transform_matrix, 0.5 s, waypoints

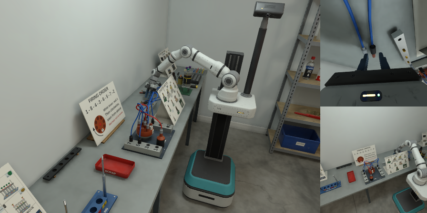R 8 -671 862, 45 -17 -88, 53 84 11, 31. Base. Camera 1761 -61 1716, -86 -24 -45, -30 95 6
matrix: -0.718 0.529 0.452 0.008 0.514 0.841 -0.167 -0.671 -0.469 0.113 -0.876 0.862; gripper: 0.031
base: 0.000 0.000 0.000

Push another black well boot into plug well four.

matrix: -0.715 0.536 0.450 0.025 0.519 0.837 -0.172 -0.678 -0.469 0.111 -0.876 0.820
